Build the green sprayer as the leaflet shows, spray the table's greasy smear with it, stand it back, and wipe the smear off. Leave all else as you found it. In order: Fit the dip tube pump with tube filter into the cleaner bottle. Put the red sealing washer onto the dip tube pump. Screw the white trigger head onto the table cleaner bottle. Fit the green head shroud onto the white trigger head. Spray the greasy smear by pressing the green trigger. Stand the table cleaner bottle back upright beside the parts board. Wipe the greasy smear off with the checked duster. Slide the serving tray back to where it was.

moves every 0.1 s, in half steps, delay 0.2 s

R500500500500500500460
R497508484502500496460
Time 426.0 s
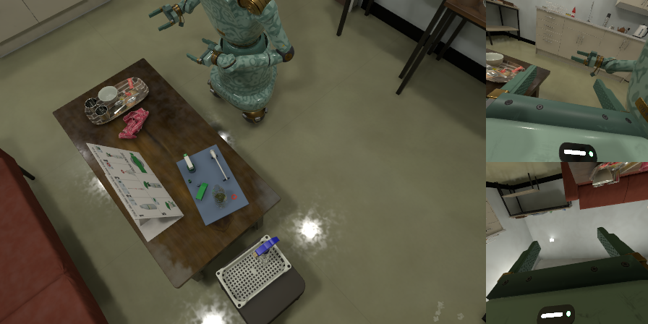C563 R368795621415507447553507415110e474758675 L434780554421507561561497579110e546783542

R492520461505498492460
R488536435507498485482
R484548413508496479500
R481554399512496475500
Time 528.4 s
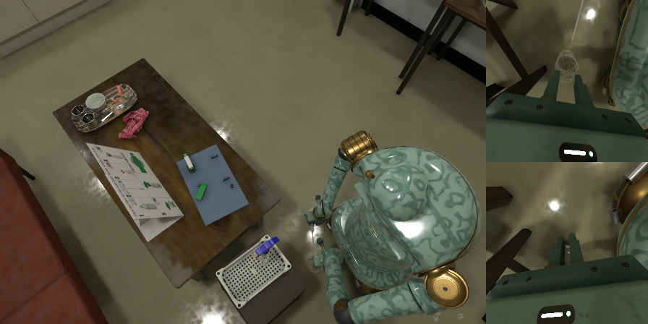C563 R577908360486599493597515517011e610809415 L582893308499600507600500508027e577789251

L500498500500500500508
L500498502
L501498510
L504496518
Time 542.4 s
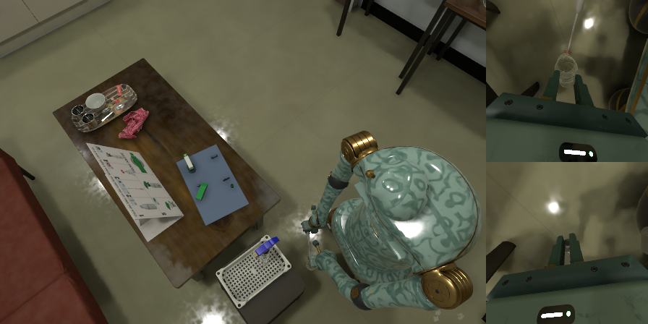C563 R576941358486599493597515517011e597819385 L582921314499599515600500508028e600809265

L500496504
R500498496
R502498498 L500498502
R502498498 L500498502
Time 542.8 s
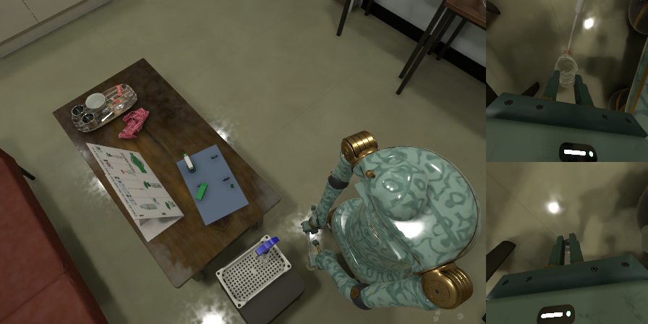C563 R576940357486599493597515517011e597819385 L582921315499599515600500508028e600809265

hold
R500498498 L500498502
R500498498
hold
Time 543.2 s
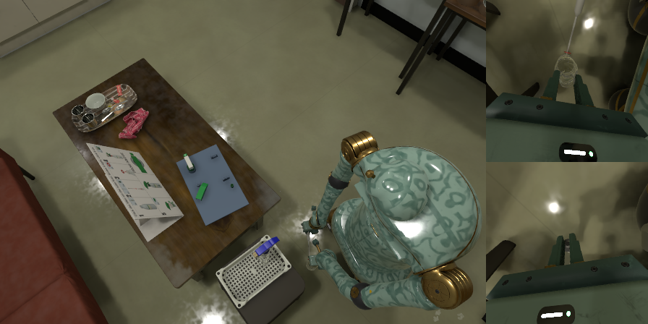C563 R576940357486599493597515517011e597819385 L582920315499599514600500508028e599809265

L500498500
hold
R500498500 L500496500
R500494500 L500494500
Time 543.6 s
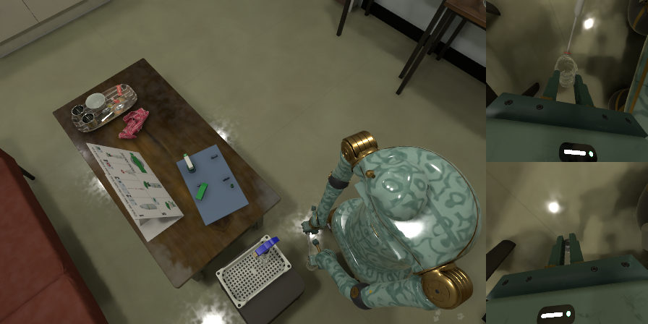C563 R576940356486599493597515517011e597819385 L582920315499599515600500508028e599809265

R500492500 L500492500
R500490498 L500488500
R500486498 L500486500
R502484500 L500484498
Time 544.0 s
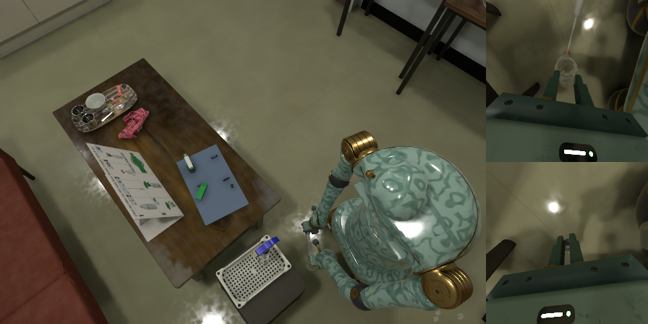C563 R576939356486599493597515517011e598819386 L582920315498599515600500508028e599809264

R502484500 L500484500
R500484498 L502484500
R500484498 L500484500
R500484498 L500484500
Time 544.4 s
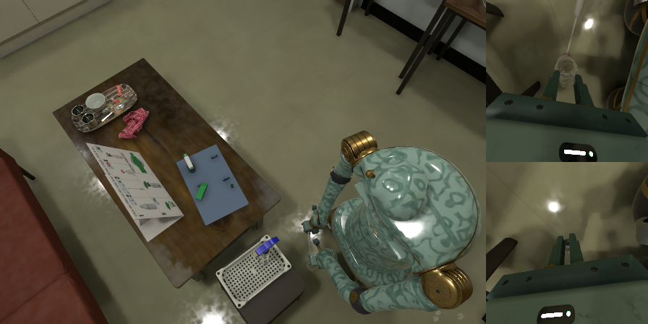C563 R576936356486599493597515517011e600818391 L582916315499599515600500508028e597808261

R500486498 L500484500
R500486500 L500484500
R500486500 L500484500
R500488498 L500488500
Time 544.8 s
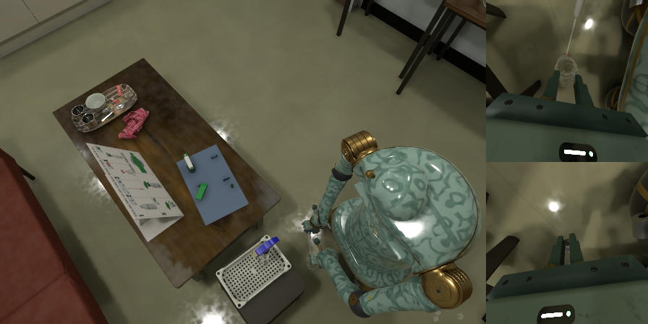C563 R577933356486599493597515517011e602817394 L582913315498599515600500508028e596807258

R500492498 L500492500
R500494500 L502492500e490494499
Le492496501
hold
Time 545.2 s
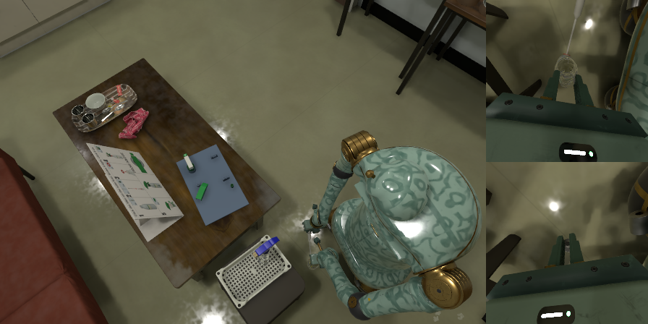C563 R576930356486599493597515517011e603817396 L582911315499599515600500508028e595806256

hold
R500496498 L500496500
R502494498 L500494500
R502494498 L500494500
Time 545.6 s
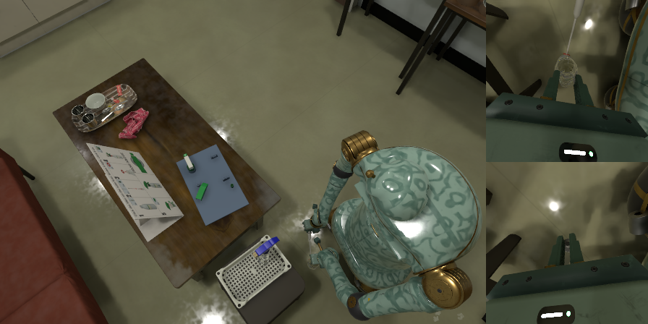C563 R576930356486599493597515517011e604817397 L582910315499599515600500508028e594805256

R500494498 L500494500
R500494498 L500494500
R502494498 L500494502
R502494498 L500494502
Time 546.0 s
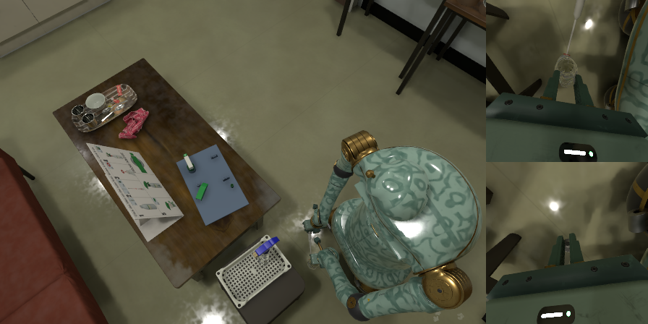C563 R577929355486599493597515517011e604817397 L582909315498599515600500508028e593805256

R500494498 L500494500
hold
hold
hold
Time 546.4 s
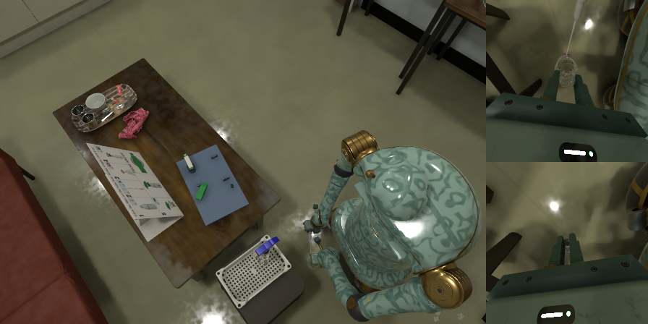C563 R577928355486599493597515517011e605816398 L582909315498599515600500508028e593804255

R500498500 L500494502
R500496500498500500500 L500490502
R502492500496500500500 L500488500498500500500
R502490502496500500500 L500486500
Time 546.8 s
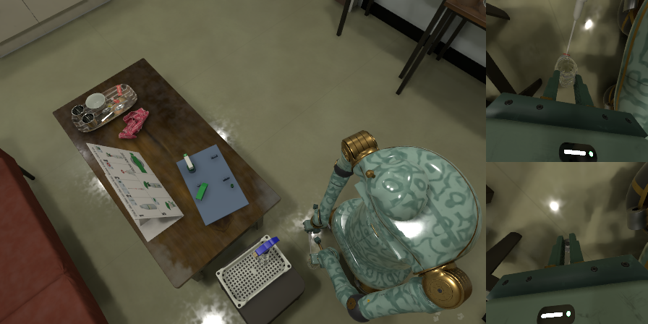C563 R577928355486599493597515517011e605816398 L582908315499599515600500508028e593804255

R500490502494500501500 L500482504498500498500
R498488500494500499500 L500480504496500498500
R500486500494500499500 L500478504496500500500
R502486502494500499500 L500478502496500500500
